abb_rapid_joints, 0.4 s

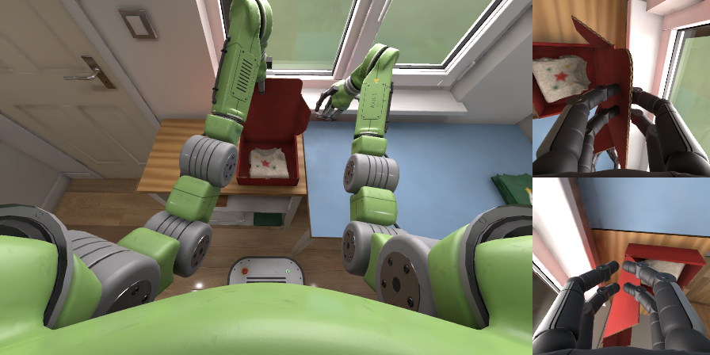R joints 11 23 52 39 158 127 -50, 668 -214 237, 25 34 -91, -97 3 -25, 4, tips 18 -10 147, 18 10 146, -18 10 146, -18 -10 146. L joints -18 30 61 33 129 125 -30, 686 31 341, 41 0 -91, 91 -3 41, 0, tips 19 5 146, 18 -8 145, -18 -8 146, -18 6 146. Torso joints 711. Base. Head 0 62. Camera 100 -1 779, 47 0 -88, 0 -100 0
T_ROB_R: MoveAbsJ [11.0,23.2,52.3,38.5,157.8,127.1,-50.1], vmax, fine, tool0;
T_ROB_R: g_MoveTo 3.6;
T_ROB_R: Set_thumb [18.4,-10.0,146.5];
T_ROB_R: Set_index [18.4,9.5,146.4];
T_ROB_R: Set_middle [-18.4,10.0,146.4];
T_ROB_R: Set_ring [-18.4,-10.0,146.5];
T_ROB_L: MoveAbsJ [-18.3,29.9,61.1,33.0,128.6,125.1,-30.2], vmax, fine, tool0;
T_ROB_L: g_MoveTo 0.0;
T_ROB_L: Set_thumb [18.6,5.4,146.3];
T_ROB_L: Set_index [18.4,-8.1,145.3];
T_ROB_L: Set_middle [-18.4,-7.8,146.0];
T_ROB_L: Set_ring [-18.4,5.9,146.0];
Set_torso [711.5];
Set_base [0.0,0.0,0.0];
Set_head [0.0,62.0];

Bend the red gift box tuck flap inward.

T_ROB_R: MoveAbsJ [11.0,23.3,52.2,38.4,157.9,127.0,-50.0], vmax, fine, tool0;
T_ROB_R: g_MoveTo 3.9;
T_ROB_R: Set_index [18.4,9.9,146.5];
T_ROB_R: Set_middle [-18.4,9.4,146.9];
T_ROB_R: Set_ring [-18.4,-9.4,146.8];
T_ROB_L: MoveAbsJ [-20.5,13.8,64.7,50.1,130.3,113.3,-22.8], vmax, fine, tool0;
T_ROB_L: Set_thumb [18.6,-18.7,131.5];
T_ROB_L: Set_index [18.4,23.1,126.1];
T_ROB_L: Set_middle [-18.4,26.0,124.3];
T_ROB_L: Set_ring [-18.4,-27.1,124.3];
Set_base [-0.1,-0.2,0.0];
